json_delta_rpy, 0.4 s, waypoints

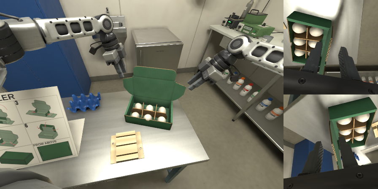R 566 -87 190, -4 51 -86, -100 -8 0, 30. L 542 238 210, 1 -25 -97, 100 8 -1, 32. Base. Head 16 45. Camera 118 22 526, 68 19 -71, 27 -96 0

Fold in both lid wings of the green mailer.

{"right": {"position": {"x": -1.6, "y": 25.2, "z": -41.4}, "rotation": {"roll": -0.2, "pitch": 0.5, "yaw": 0.0}}, "left": {"position": {"x": 1.5, "y": -12.6, "z": -47.1}, "rotation": {"roll": -0.1, "pitch": 0.5, "yaw": 0.0}}}
